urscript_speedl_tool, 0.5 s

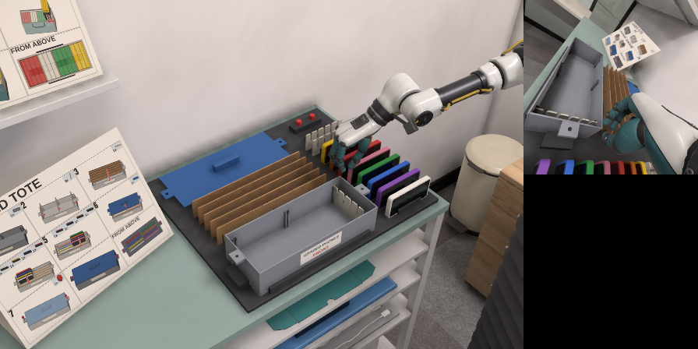R 200 981 1131, -12 99 -3, -96 -13 -27, 9, tips 15 34 125, 24 59 125, 6 58 125, -10 41 63, -22 40 55. Base. Camera 1106, -1 67 75, 100 1 0

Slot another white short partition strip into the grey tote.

speedl(in_tool([-0.134, -0.011, 0.001, 0.00, -0.09, 0.70]), a=5)
rq_move(231)
set_thumb([0.000, 0.000, 0.000])
set_index([0.000, 0.000, 0.000])
set_middle([0.000, 0.002, 0.000])
set_ring([0.000, 0.000, 0.003])
set_little([0.001, -0.002, 0.002])
set_base([0.000, 0.000, 0.000])
